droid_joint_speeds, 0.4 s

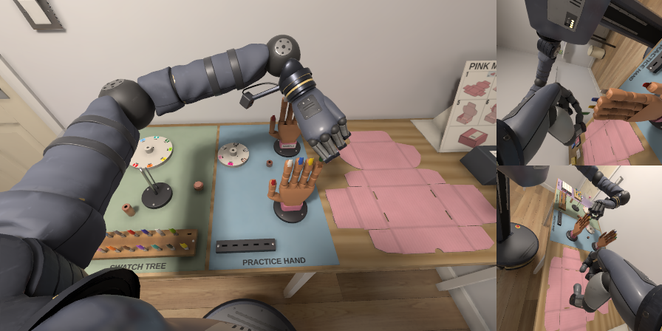R joints 118 78 -101 87 131 -95 -69, 440 -410 276, 0 0 -100, 8 100 0, 14, tips 17 26 106, 17 67 108, 7 44 74, -10 40 66, -21 39 59. L joints 85 26 -76 88 136 -76 -108, 457 -39 230, 8 -57 -82, 91 37 -17, 0, tips 17 -37 106, 19 -51 108, 6 -43 71, -10 -40 64, -22 -39 58. Torso joints 646. Base. Head 19 50. Camera 123 25 551, 61 21 -77, 32 -95 0

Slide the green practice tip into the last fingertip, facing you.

[0.00, 0.00, 0.00, 0.00, 0.00, 0.00, 0.00, 0.85, 0.000, 0.000, 0.000, 0.000, 0.000, 0.000, 0.000, 0.000, 0.000, 0.000, 0.000, 0.000, 0.000, 0.000, 0.000, -0.01, 0.06, -0.02, 0.17, -0.13, 0.16, 0.05, 1.00, 0.000, 0.000, 0.000, 0.000, 0.000, 0.000, 0.000, 0.000, 0.000, 0.000, 0.000, 0.000, 0.000, 0.000, 0.000, 0.000, 0.000, 0.000, 0.000, 0.00, 0.00]
